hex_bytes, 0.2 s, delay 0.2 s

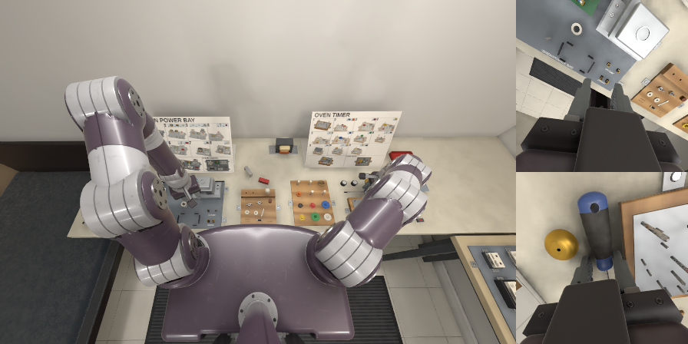R 550 889 382, -1 100 0, -1 0 -100, 35. L -264 725 285, -1 100 0, 92 1 40, 35. Base. Camera 907, 0 87 48, 100 0 0

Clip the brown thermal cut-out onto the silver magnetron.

7F87FD6D0800800800A017AEA478B47F98048C09FB800800800
